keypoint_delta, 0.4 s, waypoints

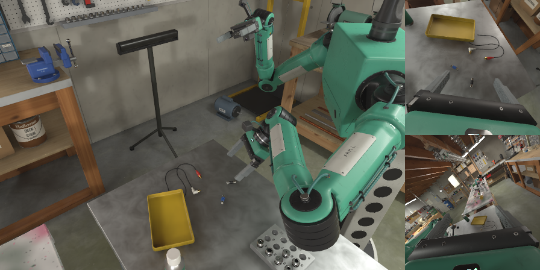R 100 343 1036, -67 7 -74, -65 43 63, 108. L 103 654 690, -63 77 -9, -14 0 99, 107. Camera 750, 0 61 79, 100 1 0

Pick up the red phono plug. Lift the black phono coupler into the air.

R461541467538538498537497450 L500542500511499426490500573
